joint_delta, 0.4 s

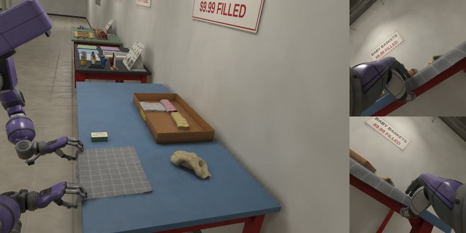R joints 45 51 -91 119 -77 -85 111, 387 -143 -7, 82 0 -57, 57 1 82, 43, tips 15 18 124, 21 77 126, 4 76 125, -13 75 122. L joints 34 58 -77 120 -81 -78 117, 388 191 -8, 82 0 -57, -57 0 -82, 43, tips 15 -17 124, 21 -75 125, 4 -76 125, -13 -75 122. Torso joints 396. Base. Camera 373 -1010 694, 34 86 -37, 94 -32 12

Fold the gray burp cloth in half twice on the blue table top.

R507505508513511507491486t500506500i500490500m500492500r500493500 L505504506513510505489488t500494500i500506500m500507500r500508500
